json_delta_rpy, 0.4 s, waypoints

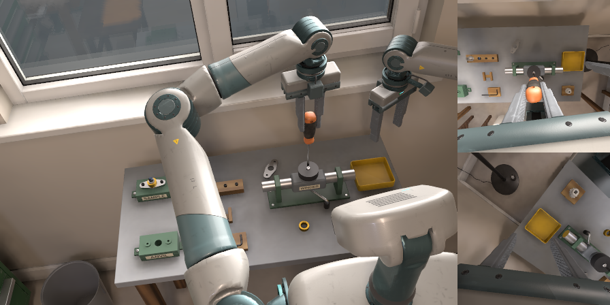R 642 -217 182, 0 0 -100, -50 87 0, 80. L 584 13 306, 0 0 -100, 12 -99 0, 31. Base. Camera -235 191 1151, 67 3 -74, -8 -99 -11

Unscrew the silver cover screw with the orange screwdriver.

{"right": {"position": {"x": 0.2, "y": 0.1, "z": -0.1}}, "left": {"position": {"x": -1.1, "y": 0.6, "z": -2.1}, "grip": 0.17}, "base": {"forward": 0.1, "left": 0.0, "turn_left": 0.0}}
